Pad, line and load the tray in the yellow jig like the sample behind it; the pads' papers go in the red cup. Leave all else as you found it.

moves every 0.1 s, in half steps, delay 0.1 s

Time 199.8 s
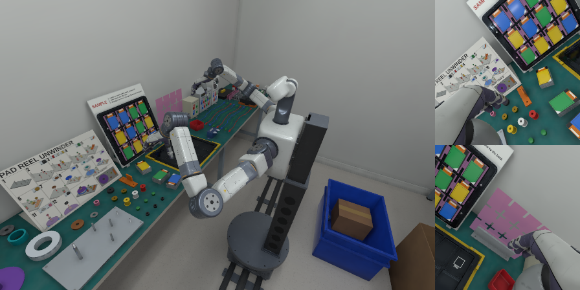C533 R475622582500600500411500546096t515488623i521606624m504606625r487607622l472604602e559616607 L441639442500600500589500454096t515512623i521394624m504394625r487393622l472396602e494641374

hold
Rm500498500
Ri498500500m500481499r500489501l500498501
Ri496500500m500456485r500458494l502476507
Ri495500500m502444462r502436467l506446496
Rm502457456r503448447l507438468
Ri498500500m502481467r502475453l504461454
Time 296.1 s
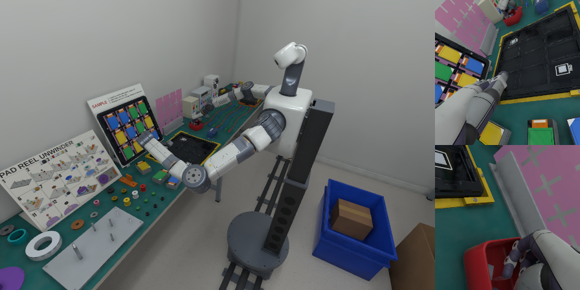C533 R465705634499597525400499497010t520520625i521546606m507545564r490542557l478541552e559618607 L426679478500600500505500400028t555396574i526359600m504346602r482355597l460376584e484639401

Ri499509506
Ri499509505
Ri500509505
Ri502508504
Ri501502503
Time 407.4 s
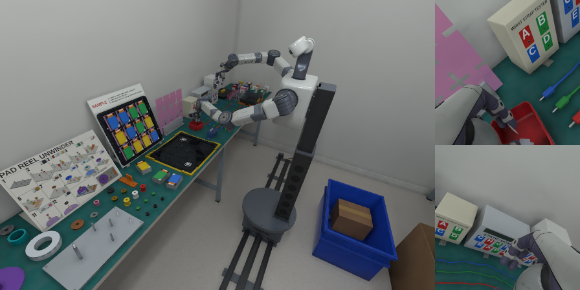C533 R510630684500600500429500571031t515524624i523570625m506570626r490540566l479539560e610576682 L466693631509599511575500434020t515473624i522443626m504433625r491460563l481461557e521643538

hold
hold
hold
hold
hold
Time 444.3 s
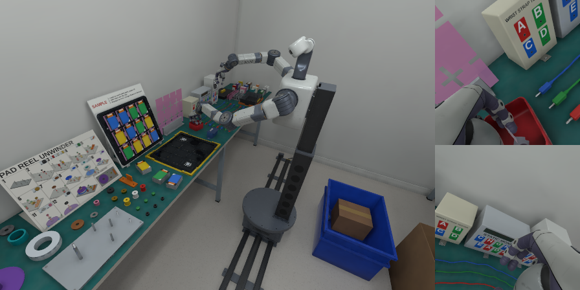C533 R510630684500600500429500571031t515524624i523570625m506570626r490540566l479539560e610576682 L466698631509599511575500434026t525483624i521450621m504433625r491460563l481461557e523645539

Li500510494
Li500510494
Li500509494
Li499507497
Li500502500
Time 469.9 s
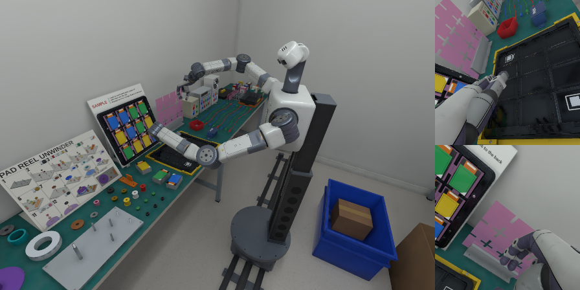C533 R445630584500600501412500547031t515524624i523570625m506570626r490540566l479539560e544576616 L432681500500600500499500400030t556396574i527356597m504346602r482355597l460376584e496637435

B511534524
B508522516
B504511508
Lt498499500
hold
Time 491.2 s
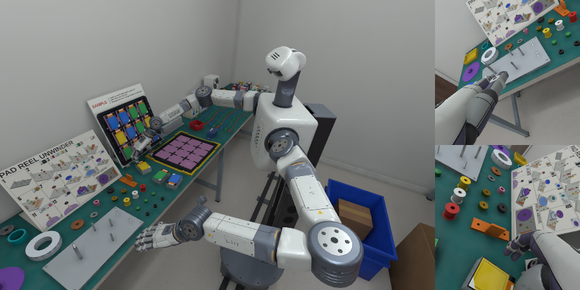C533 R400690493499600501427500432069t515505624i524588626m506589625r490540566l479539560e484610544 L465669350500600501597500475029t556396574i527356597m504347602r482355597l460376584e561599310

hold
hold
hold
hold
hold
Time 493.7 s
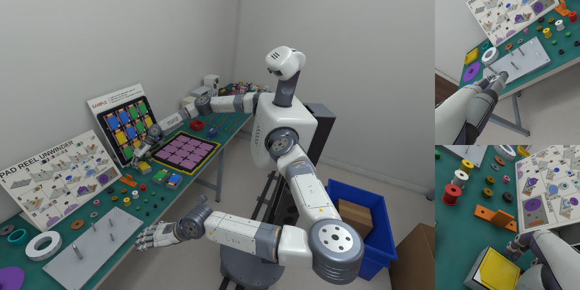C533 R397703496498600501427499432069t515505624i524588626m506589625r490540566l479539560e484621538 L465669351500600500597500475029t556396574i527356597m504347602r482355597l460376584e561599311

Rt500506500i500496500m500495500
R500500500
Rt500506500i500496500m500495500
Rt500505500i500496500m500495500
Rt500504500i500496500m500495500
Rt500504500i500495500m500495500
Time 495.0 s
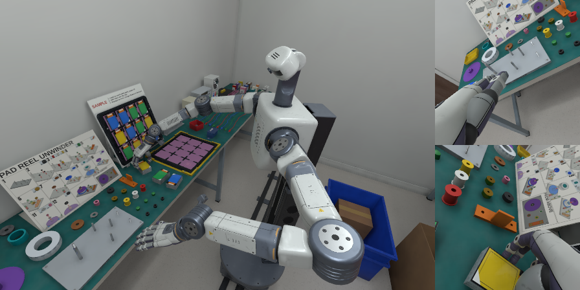C533 R398702496498600501427499431055t515512625i524582625m506582625r490540563l479539557e484621539 L465669351500600500597500476029t556396574i527356597m504347602r482355597l460376584e561599311

R560464537500486500500r500501497l500501498e532454581
R584474555500482500500e550460600
R600488563500478500500e560478603
R607496568500476500500e574488601
R610502567498474499500e580494593
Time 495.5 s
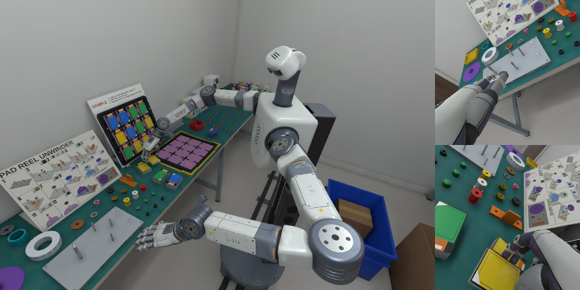C533 R412695505498600501435499424055t515512625i524582626m506582625r490541560l478540554e492612557 L466669351500600500597500475029t556396574i527356597m504347602r482355597l460376584e561599311

R604502565498476499500e576496579
R591504558498478499500
R571510546501482498500
R552522531501488498500
R533532520500492497500
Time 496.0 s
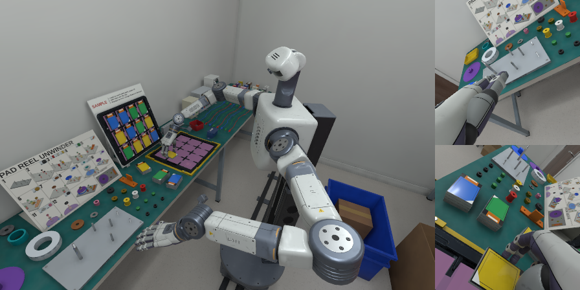C533 R436697520497600500451499413055t515512625i524582626m506582625r490541560l478540554e511612576 L466668351500600500597500475029t556396574i527356597m504347602r482355597l460376584e561599311

R522536514
R513530510498496499500
R506518505500498500500
R502504501
hold
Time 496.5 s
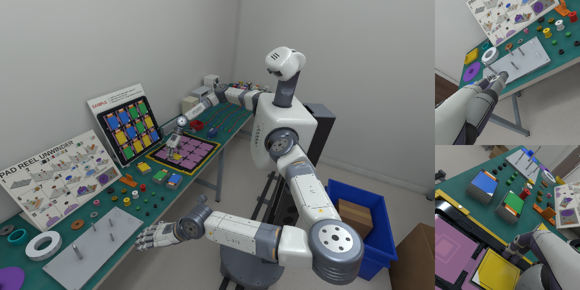C533 R440703523498600500454499411055t515512625i524582626m506582625r490541560l478540554e513615577 L465669351500600500597500476029t556396574i527356597m504347602r482355597l460376584e561599311

hold
R502508501
R502516501
R502520501500498500500
R500516500
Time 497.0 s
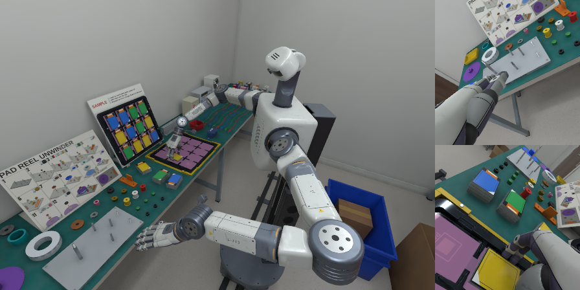C533 R440704523498600500454499411055t515512625i524582626m506582625r490541560l478540554e513616577 L465669351500600500597500475029t556396574i527356597m504347602r482355597l460376584e561599310

R500510500
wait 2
Rt500505500i499498500m500498500r500501499l500500499
Rt500502500i500499500m500499500r500500499l500500499
Rt500499500i500501500m500501500r500499500l500500501
Rt500497500i500503500m500503500r500499501l500500501
Rt500495500i500505500m500505500
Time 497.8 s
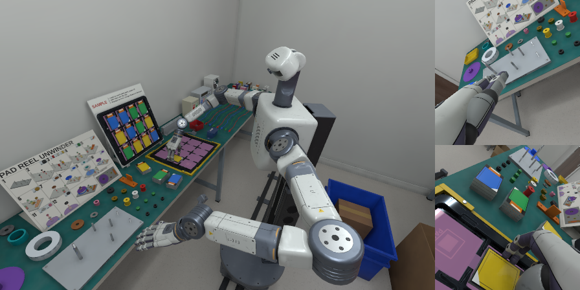C533 R440707523498600500455499411056t515511625i524582626m506582625r490541559l478540554e513617576 L465669351500600500597500475029t556396574i527356597m504347602r482355597l460376584e561599311

Rm500505500
Ri500504500m500505500
R498500499i500504500m500505500
Ri501504500m500505500
R498496499i501505500m500505500
R500490497
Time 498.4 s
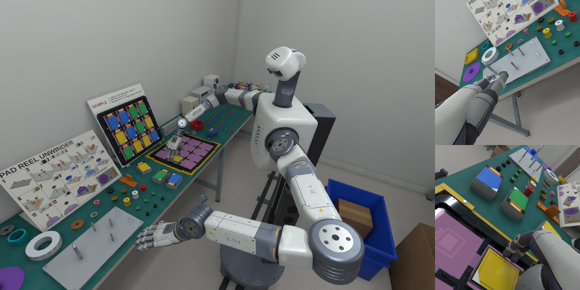C533 R441706523498600500455499411064t515506625i524586626m506586625r490540560l478540555e513617576 L466668351500600500597500475029t556396574i527356597m504347602r482355597l460376584e561599311

R498482496m500505501
R500476497i500504499m500502500e502482504
R500472500i500502499m500499500r500500501e505478506
R500468497500504500500i499498500m500498500r500500502l500500502e501474506
R496470482500518500500m500498500r500501504e501472506
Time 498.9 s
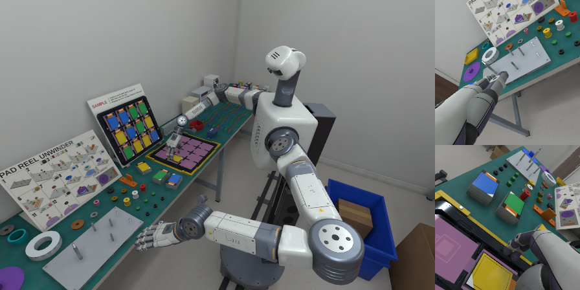C533 R441701523498600500455499411068t515506625i524590625m506589625r490540561l478540555e513613577 L465669351500600500597500476029t556396574i527356597m504347602r482355597l460376584e561598310

R490470467500534500500e488460499
R488478459500540500500r500500502l501500502e476450489
R488488459500538500500r500500502
R490494463500536500500e467456478
R492496464500536500500r500500502l500500501e476474482
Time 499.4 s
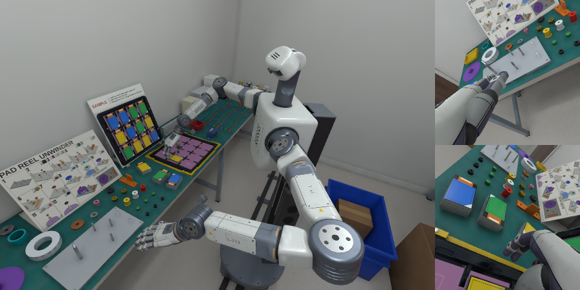C533 R438696515498600501434499425067t515506625i524588626m506588625r490541565l478540558e510605576 L466669351500600500597500476029t556396574i527356597m504347602r482355597l460376584e561599311

R492496461498538499500r500499501l500499501e487510488
R490500457498540499500e498540496
R486500455500544500500e499556494
R484502451502552501500l501500501
R480498440502562501500
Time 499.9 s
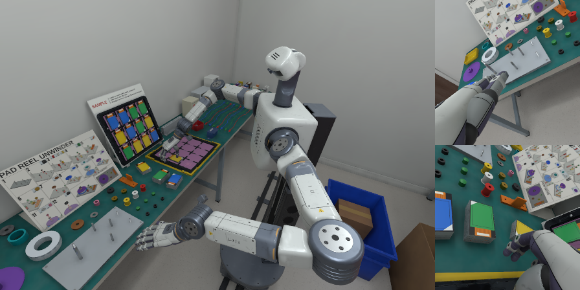C533 R436696505499600501411500454067t515506625i524587626m506588625r490540566l479539559e505610572 L465669351500600500597500475029t556396574i527356597m504347602r482355597l460376584e561599311

R479498432499568502500
R478498429499570502500
R480500427499570502500e441540418
R480500430502570501500e438532406
R482500434502564501500e443528402
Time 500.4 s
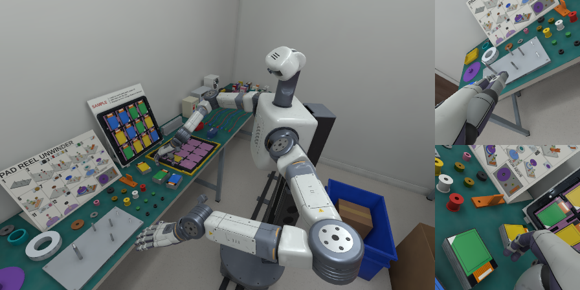C533 R431696488499600501400499508067t515506625i524587626m506588625r490540566l479539560e494621556 L465668351500600500597500475029t556396574i527356597m504347602r482355597l460376584e561599311

R484500441500558500500
R489502454501546498500
R492502467501534498500
R494500481502520501500
hold
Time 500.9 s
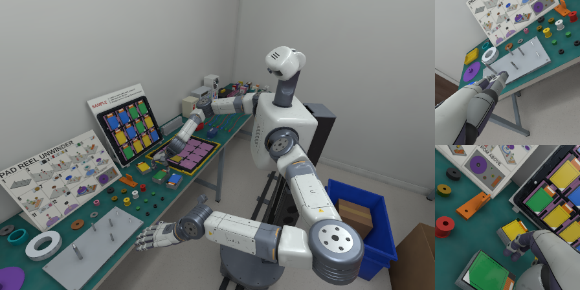C533 R428696478500600502409499541067t515506625i524587626m506588625r490540566l479539560e487626541 L465669351500600500597500475029t556396574i527356597m504347602r482355597l460376584e561599310

R498500499500502500500
hold
hold
R500508500t500499500i500501500m500501500
R500516500
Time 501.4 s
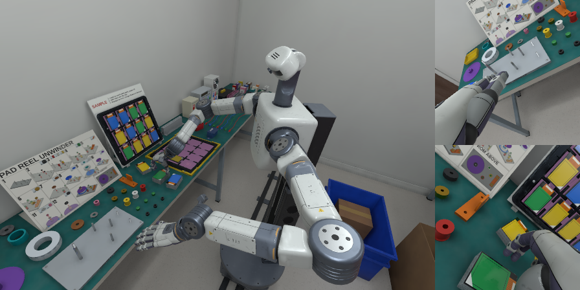C533 R428696477500600502410499543067t515506625i524587626m506588625r490540566l479539560e486626539 L465669351500600500597500475029t556396574i527356597m504347602r482355597l460376584e561599311

R500524500
R499524502
R497526500
R500524500
R500516500
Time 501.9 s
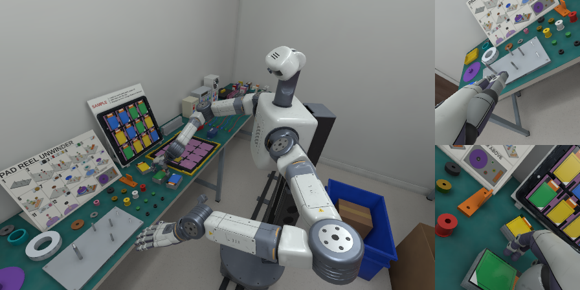C533 R428701478500600502410499543068t515505625i524588626m506588625r490540566l479539560e487629538 L465669351500600500597500476029t556396574i527356597m504347602r482355597l460376584e561599311

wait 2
R500500500
hold
Rt500504500i500496500m500495500
hold
Ri500496500m500495500
Rt500504500i500496500m500495500
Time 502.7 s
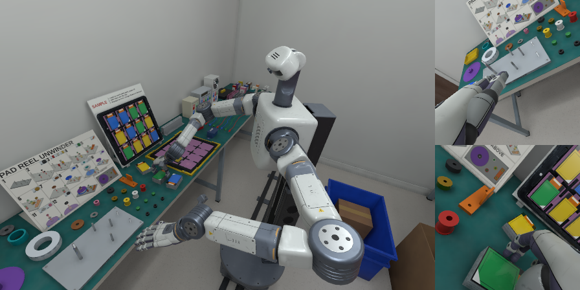C533 R428703478500600502410499543061t515508625i524585626m506584625r490540566l479539560e487630537 L465669351500600500597500476029t556396574i527356597m504347602r482355597l460376584e561599311

Ri500496500m500495500
Rt500504500i500495500m500495500
Rt500499500i500495500m500501500
Ri500499500m500501500
Rt500504500i500499500m500498500r500500499l500500499
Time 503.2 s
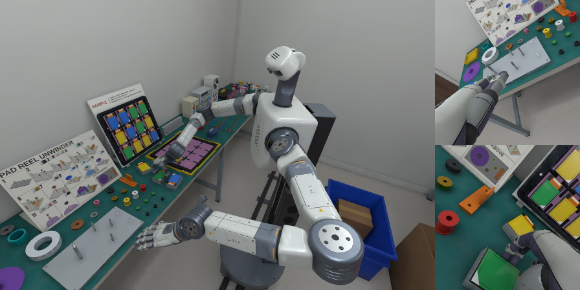C533 R428703478500600502410499543056t515510625i524580626m506580625r490540566l479539560e487630537 L465669351500600500597500475029t556396574i527356597m504347602r482355597l460376584e561599311

Rt501507500m500496500r500500497l500500497
R502490504500496500500i500498500
R506472515500492500500i500497499r500500497e502476527
R512462537500480500500m500496499r500500497l500500498e514464561
R525464566500464500500t500506499l500500498e534458595
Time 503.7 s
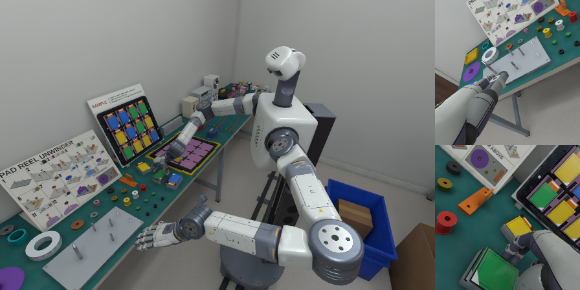C533 R428700479500600502408499540055t515510625i524580625m506580626r490540563l479540557e487629539 L465669351500600500597500475029t556396574i527356597m504347602r482355597l460376584e561599311

R533478592500450500500m500497499r500501498l500500498e557460620
R541488606500440500500e577456630
R543496612498436499500r500501499l500501499e592454627
R543500612498436499500e597456610
R542500614500436500500r499501499l500501499e600452597
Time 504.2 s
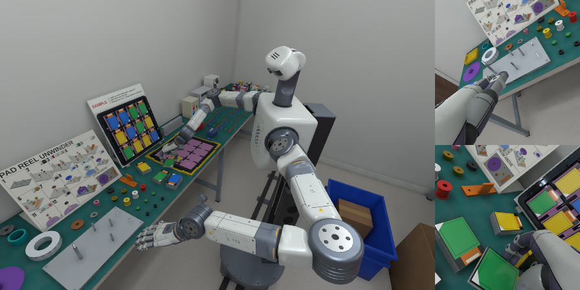C533 R437696501499600502400499497055t515510624i524580625m506580625r490541560l479540554e501619565 L465668351500600500597500475029t556396574i527356597m504347602r482355597l460376584e561599311

R543502612500436500500e593446580
R539500602500442500500
R530498583498452499500
R524498565498462499500e532454521
R521500558500466500500e518454513
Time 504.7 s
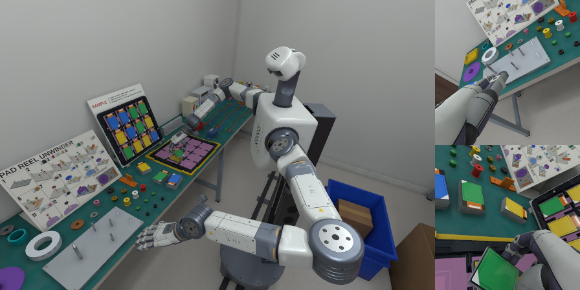C533 R446696526499600501413499450055t515510624i524580625m506580625r490541559l478541554e522605584 L466668351500600500597500476029t556396574i527356597m504347602r482355597l460376584e561599310

R520500557502468501500e519468512
R519500554500470500500e534494515
R518500553500472500500e538518516
R520502550501470498500e541526516
R522502554501468498500e538526513
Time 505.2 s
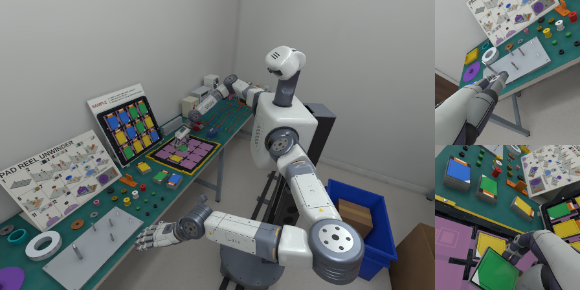C533 R450696538498600501426499433055t515510624i524580625m506580625r490541559l478541554e527602586 L465668351500600500597500475029t556396574i527356597m504347602r482355597l460376584e561598310

R525500564500462500500e540524513
R527504570500458500500
R523514560499464502500
R515526544499474502500
R510536527500482500500
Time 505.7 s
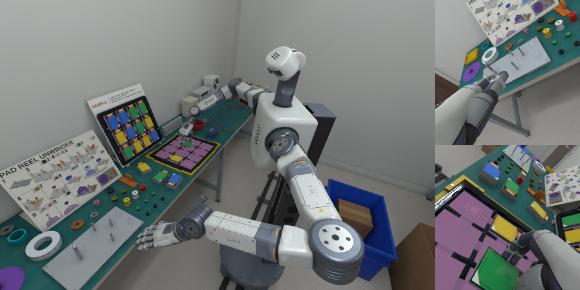C533 R456697552498600500448499415055t515510624i524580625m506580625r490541559l478541554e535607589 L466668351500600500597500475029t556396574i527356597m504347602r482355597l460376584e561599310

R506534519501488498500
R504520511
R502508504500498500500
hold
R500500500
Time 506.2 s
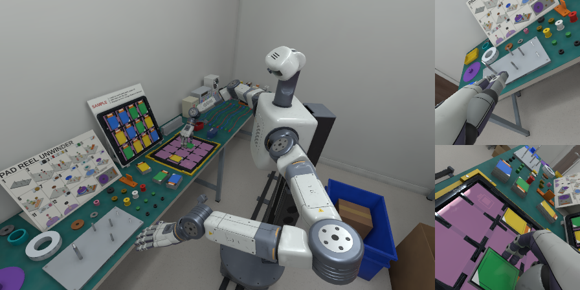C533 R457703556498600500454499411055t515510624i524580625m506580625r490541559l478541554e533610588 L465669351500600500597500476029t556396574i527356597m504347602r482355597l460376584e561599310

hold
R500506500500498500500
R502514501
R500520503500496500500
R500520503
R499512502
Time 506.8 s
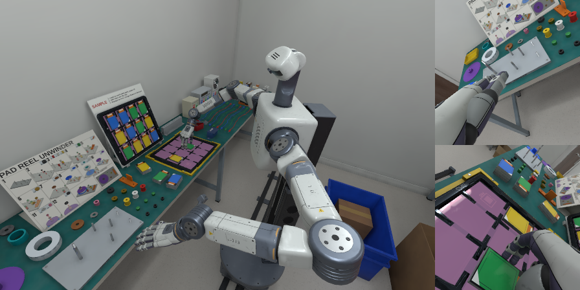C533 R457705556498600500455499410055t515510624i524580625m506580625r490541559l478541554e532612588 L465669351500600500597500475029t556396574i527356597m504347602r482355597l460376584e561599311

R500506500
hold
hold
Rt499504500i500498500
R502498501t500501500i500499500m500499500
R502494501t500498500i500502500m500502500
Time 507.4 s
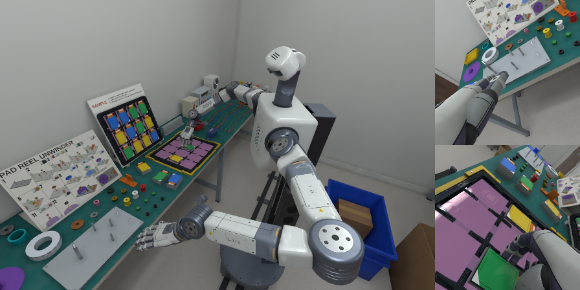C533 R457707556498600500456499410055t515510624i524580625m506580625r490541559l478541554e532612587 L465669351500600500597500475029t556396574i527356597m504347602r482355597l460376584e561599311

R502488501t500496500i500504500m500504500
R500482500t500495500i500507500m500508500r500500501l500500501
R499476502t500497500r500499503l500500502
R499470502m500504500r500499505
R497466498500502500500r500499505
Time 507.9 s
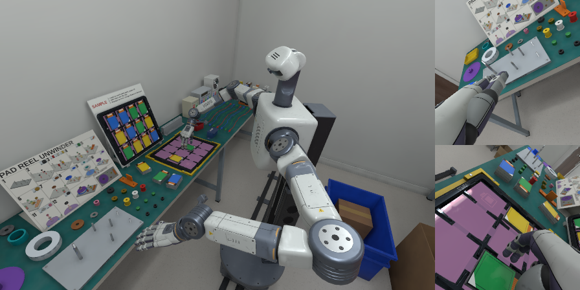C533 R457704556498600500456499410066t515505624i524586625m506587625r490541560l478541555e533611588 L465669351500600500597500475029t556396574i527356597m504347602r482355597l460376584e561599311

R478464476500504500500r500500502l500500502
R455466454500508500500r500500502
R428476426500512500500e440496477
R413490412500514500500t500501500l501500501e421498466
R403498402500516500500
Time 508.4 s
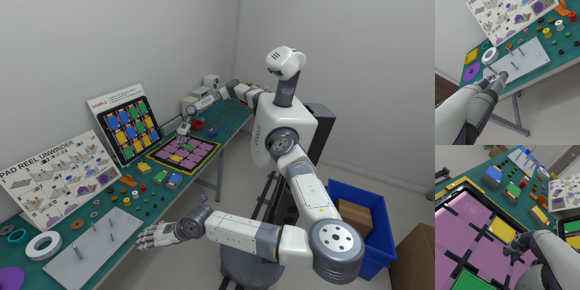C533 R448696547498600500451499413067t515505624i524587625m506588625r490540566l478541557e525609585 L466668351500600500597500475029t556396574i527356597m504347602r482355597l460376584e561598311

R403500402500516500500
R403500402500518500500l500499501
R402498401502518501500e407502430
R402500401502516501500e406498419
R403500400502516501500e407502410
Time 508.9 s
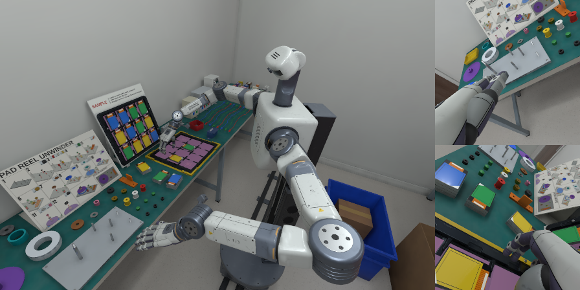C533 R425696524498600500439499421066t515506624i524587625m506588625r490540566l478540558e503610570 L466669351500600500597500475029t556396574i527356597m504347602r482355597l460376584e561599311

R403500402500516500500l501500501e419504404
R408500406499516502500e429508402
R418500419499514502500
R434504431502512501500l500499501
R450508450502510501500
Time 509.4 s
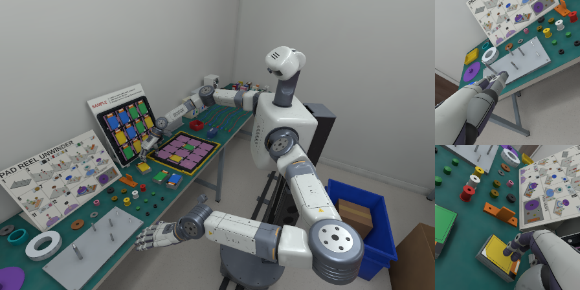C533 R405696503499600500431499428066t515506624i524587625m506588625r490540566l479540559e488612551 L465669351500600500597500475029t556396574i527356597m504347602r482355597l460376584e561599310

R465514464
R482512484
R493506492
hold
hold
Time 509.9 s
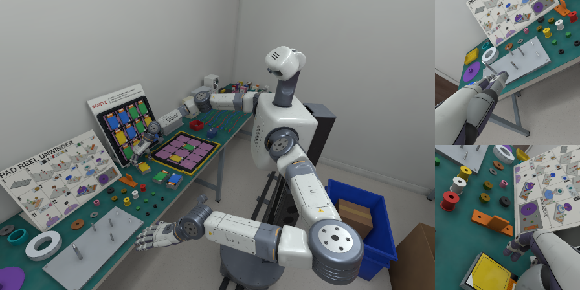C533 R397698496498600501428499431066t515506624i524587625m506588625r490540566l478539560e483616540 L465669351500600500597500475029t556396574i527356597m504347602r482355597l460376584e561599310

R500500500500502500500
hold
hold
hold
R500508500t500499500i500502500m500501500
R499516502
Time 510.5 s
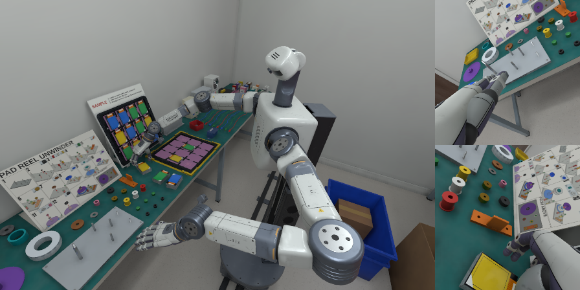C533 R397698496498600501427499432066t515506624i524587625m506588625r490540566l478539560e483616540 L465669351500600500597500476029t556396574i527356597m504347602r482355597l460376584e561599311

R500524500
R499524502
R500526500
R500524500
R500516500
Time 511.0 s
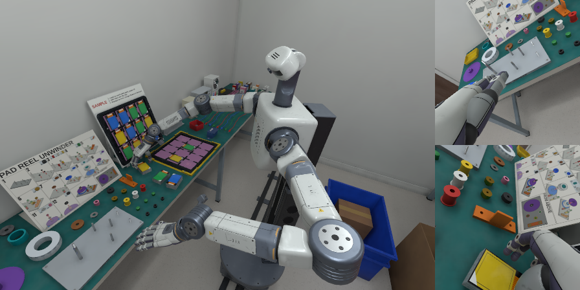C533 R397703496498600501427499432068t515505624i524589625m506588625r490540566l478539560e484621537 L465669351500600500597500476029t556396574i527356597m504347602r482355597l460376584e561599311

hold
R500502500
hold
hold
Rt500506500i500494500m500495500
hold
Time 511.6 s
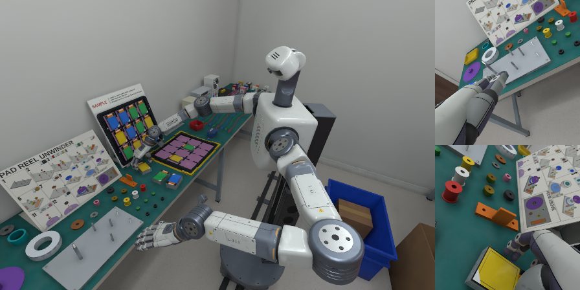C533 R397705496498600501427499432068t515505624i524589625m506588625r490540566l478539560e484621537 L465669351500600500597500476029t556396574i527356597m504347602r482355597l460376584e561599311

Rt500506500i500494500m500495500
Rt500505500i500494500m500495500
Rt500504500i500494500m500495500
Rt500499500i500499500m500495500
Rt500504500i499499500m500499500l501500499
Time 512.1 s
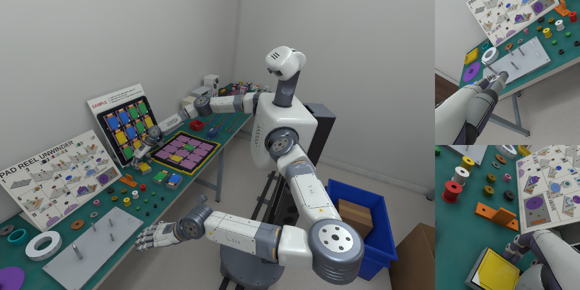C533 R397705496498600501427499432055t515511624i524581625m506581625r490540566l478539560e484621537 L465669351500600500597500475029t556396574i527356597m504347602r482355597l460376584e561599311

Rt500507500i499499500r500500497l501500497
R503490502t501508500i499498500
R508470509i500497500m500498499r500500497
R522454527500496500500i500496500m500497499r500500497l500500497
R544452551500494500500t500506500e529444582
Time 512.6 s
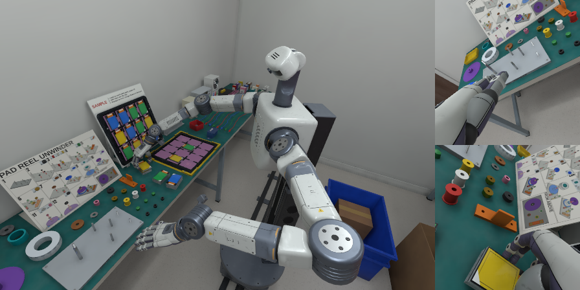C533 R399700497498600501427499431055t515512624i524582625m506582625r490540563l479539557e484617541 L465669351500600500597500475029t556396574i527356597m504347602r482355597l460376584e561599311

R566466575500490500500r500501497e546450599
R580482590498488499500l500501499
R587496598498486499500
R588500599498486499500
R588500599500488500500e580494587
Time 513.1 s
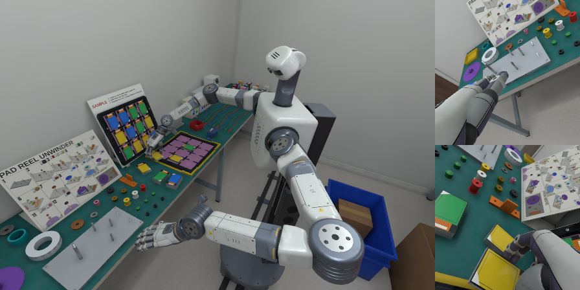C533 R417696518498600500434499425055t515512625i524581625m506582625r490541560l478540554e499611565 L465669351500600500597500475029t556396574i527356597m504347602r482355597l460376584e561598311

R590500600501488498500e586492579
R590500600501488498500e587494570
R588498599498486499500e590498563
R592502601498486499500e592498557
R590500600498486499500e587496548
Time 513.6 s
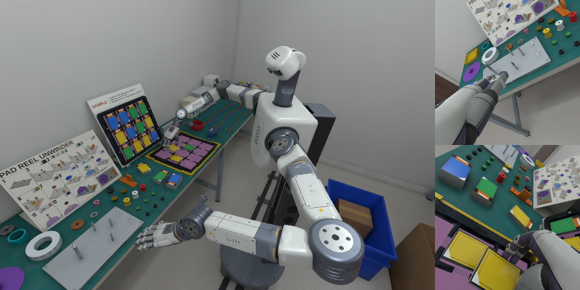C533 R436696539498600500442499419055t515512625i524581625m506582625r490541560l478540554e515610579 L465669351500600500597500476029t556396574i527356597m504347602r482355597l460376584e561598311

R590500600501486498500e584492541
R588500599501486498500e578488533
R583502592500488500500
R573502582500490500500
R558510566500492500500
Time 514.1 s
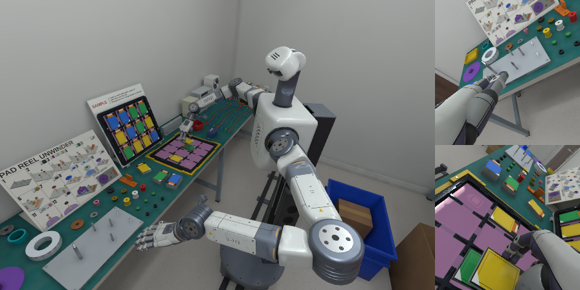C533 R457696562497600500451499413055t515512625i524581625m506582625r490541560l478540554e535608589 L465669351500600500597500476029t556396574i527356597m504347602r482355597l460376584e561599311

R541520548500494497500
R527532530500496497500
R517538520
R512532511500498500500
hold
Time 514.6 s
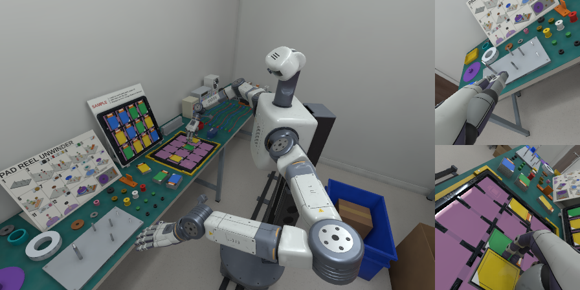C533 R465702572498600500454499411055t515512625i524581625m506582625r490541560l478540554e541608591 L465669351500600500597500476029t556396574i527356597m504347602r482355597l460376584e561599310

R502504501
hold
hold
R500508503500502500500
R502514504
R502520504500502500500
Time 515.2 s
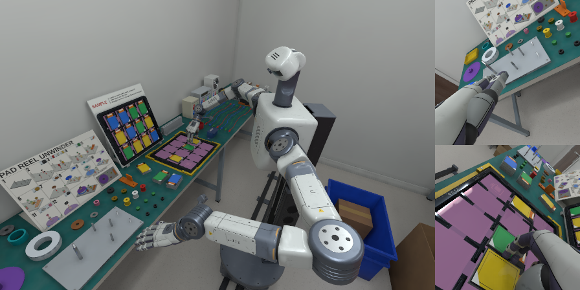C533 R466704572498600500454499411055t515512625i524581625m506582625r490541560l478540554e540609590 L465669351500600500597500475029t556396574i527356597m504347602r482355597l460376584e561599311

R500516503
R500510500
R500504500
hold
hold
Rt500505500i500498500m500498500r500501499l500501499
